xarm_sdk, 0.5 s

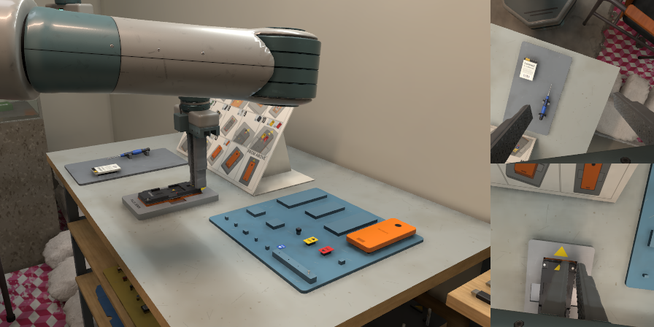R 549 -271 46, 0 0 -100, -47 -88 0, 13. L 612 167 259, 0 0 -100, 0 100 0, 128. Base. Camera -183 -811 402, 82 47 -33, 50 -87 0
right.set_servo_cartesian([549.4, -270.9, 45.9, 180.0, -0.2, -27.9])
right.set_gripper_position(86)
left.set_servo_cartesian([612.2, 166.8, 258.6, 179.9, -0.1, -179.9])
left.set_gripper_position(850)
base.move(0.0, 0.0, 0.0)

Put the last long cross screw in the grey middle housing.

right.set_servo_cartesian([556.4, -274.7, 66.5, 180.0, 0.0, -27.8])
left.set_servo_cartesian([611.9, 166.8, 258.8, 180.0, 0.0, -179.9])
